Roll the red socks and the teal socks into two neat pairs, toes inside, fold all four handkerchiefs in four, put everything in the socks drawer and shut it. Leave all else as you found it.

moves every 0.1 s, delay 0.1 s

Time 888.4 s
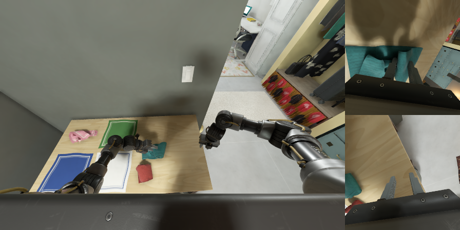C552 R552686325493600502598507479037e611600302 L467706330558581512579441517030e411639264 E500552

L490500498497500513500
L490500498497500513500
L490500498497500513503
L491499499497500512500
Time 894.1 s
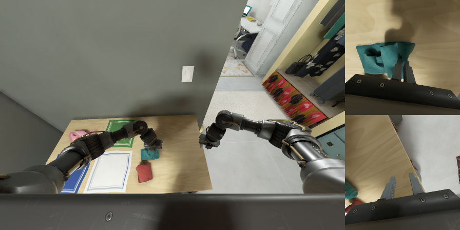C552 R552686325493600502597508479037e611600302 L470700328517598505598483496007e402619295 E500552

L483496496499494484500
L484500496500494485500
L484500497500494485500
L484500497499494485500
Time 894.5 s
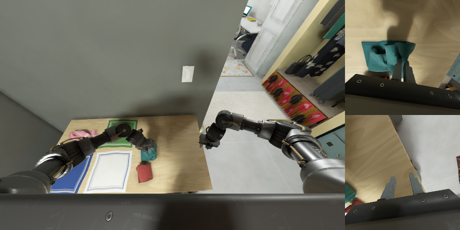C552 R552686325493600502597507479037e611600302 L463698326538592506592462504007e388618285 E500552

L483501497500494485500
L481507496501494485500
L480513495501494484500
L479517495501494483500
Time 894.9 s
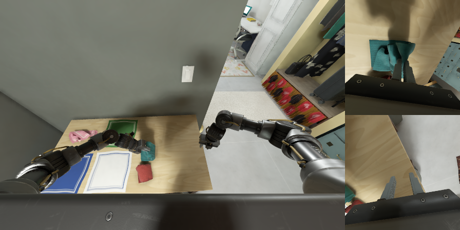C552 R552686325493600502598507479037e611600302 L456700325556582510581443512007e379619274 E500552

L480516496502494485500
L486510498502496490500
hold
hold
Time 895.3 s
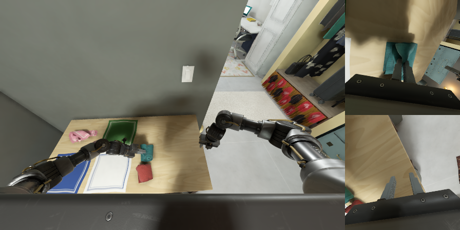C552 R552686325493600502598507479037e611600302 L449705324569571516569429515007e377620268 E500552

hold
hold
hold
L495502498
